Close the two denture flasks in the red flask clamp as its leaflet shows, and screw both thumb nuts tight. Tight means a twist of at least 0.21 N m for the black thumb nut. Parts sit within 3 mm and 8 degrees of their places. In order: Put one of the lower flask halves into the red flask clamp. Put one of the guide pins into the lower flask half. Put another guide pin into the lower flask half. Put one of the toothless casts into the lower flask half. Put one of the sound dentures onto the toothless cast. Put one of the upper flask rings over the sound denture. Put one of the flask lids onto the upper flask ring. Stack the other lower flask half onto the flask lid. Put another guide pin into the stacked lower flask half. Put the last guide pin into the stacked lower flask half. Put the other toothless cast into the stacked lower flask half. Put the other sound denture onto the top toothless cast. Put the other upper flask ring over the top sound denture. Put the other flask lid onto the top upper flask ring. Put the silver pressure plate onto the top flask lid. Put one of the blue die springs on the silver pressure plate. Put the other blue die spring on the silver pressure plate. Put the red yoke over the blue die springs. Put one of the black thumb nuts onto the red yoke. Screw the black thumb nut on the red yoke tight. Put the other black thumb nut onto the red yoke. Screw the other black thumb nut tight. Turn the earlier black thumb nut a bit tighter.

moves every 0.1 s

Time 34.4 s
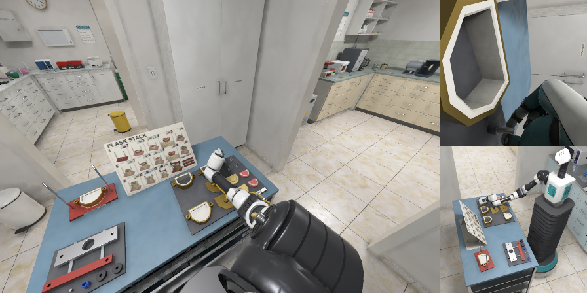C538 R505664423557571542441500581000t515537624i516557625m507544572r490540564l479539557e530621314 E449538

Rt501511496i502490496m500500497r500500497l501501497
Rm500500497r500500497
Rm500500497l500500498
Rt501510497m500500497r500500497l500500498
R500497498
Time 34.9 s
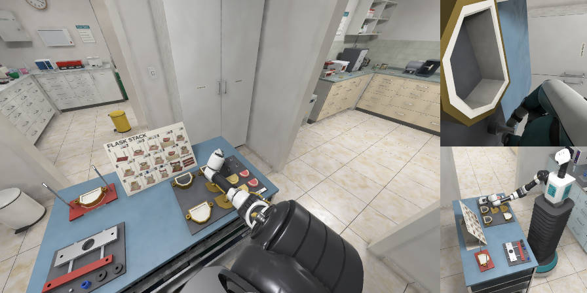C538 R505664423557571542441500581000t515537624i516557625m507544568r490540560l479540554e530621314 E449538

R500493498m500500497r500501497l500501498
R500489499
R499487499m500500497l500501498
R499487498m500500497r499501499
R496484494
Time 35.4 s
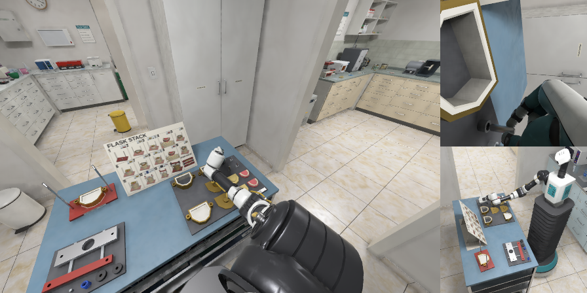C538 R505659423557571542441500581000t515537624i516557625m507544564r490542557l478541551e531621314 E449538

R492482488500502500500
R481482476500505500500m500501499r500501499
R472486465500507500500
R467489459500508500500
R466492458499509500500
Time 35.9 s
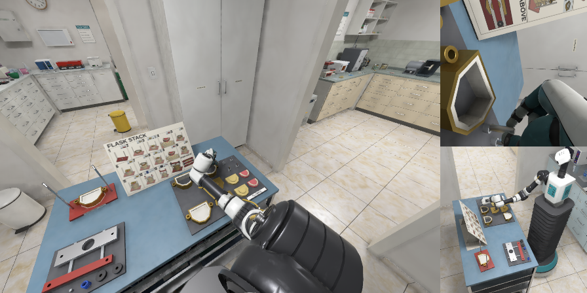C538 R492652407561571536450500587000t515537624i516557625m507545562r490542556l478541551e525625308 E449538

R471494464499508500500
R478496472500506499500
R488497485
R496498494500501500500
hold
